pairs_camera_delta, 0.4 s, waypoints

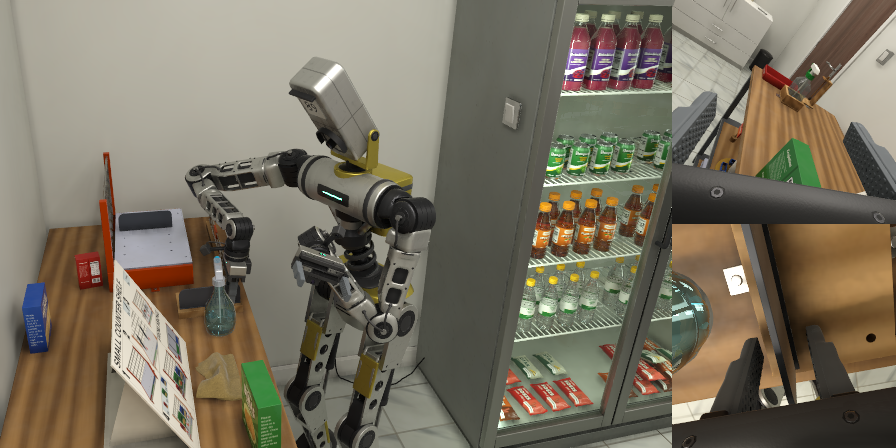R -300 203 1827, -19 91 37, -29 -41 87, 36. L -26 141 1421, 16 47 -87, -88 -32 -33, 104. Base. Camera 1849, 4 -91 -41

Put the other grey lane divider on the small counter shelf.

R: position x=+0 y=+0 z=+0 grip=-36 | base forward=+0 left=+0 turn_left=+0.0
